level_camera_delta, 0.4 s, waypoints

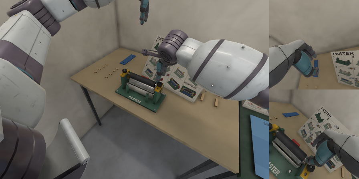R 147 392 494, -1 100 -1, 32 1 95, 52, tips 32 23 153, 34 95 154, 9 95 154. L 51 179 778, 0 100 0, -20 0 -98, 43, tips 22 -26 153, 34 -90 154, 9 -89 154. Base. Head 47 45. Camera 1348, 0 71 71, 100 0 0

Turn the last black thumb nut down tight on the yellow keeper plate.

R508502466501500498499t485500499i500500500m500499500 L501499499500501500501t501500500i499499500m500500500 B500500499
